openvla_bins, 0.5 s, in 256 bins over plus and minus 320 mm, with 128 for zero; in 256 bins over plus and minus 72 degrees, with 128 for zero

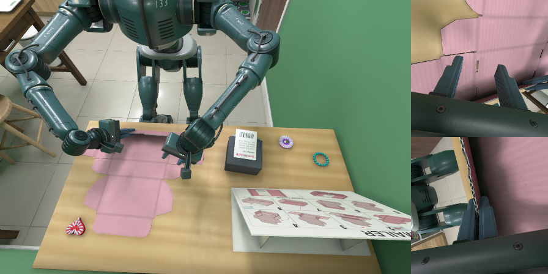R -292 -21 735, 41 -18 89, -7 97 23, 3. L -112 72 633, -47 39 79, -85 -43 -30, 45. Base. Camera 670, 1 -48 -88

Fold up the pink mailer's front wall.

128 120 129 59 122 130 1 144 137 121 137 106 125 105 128 128 128
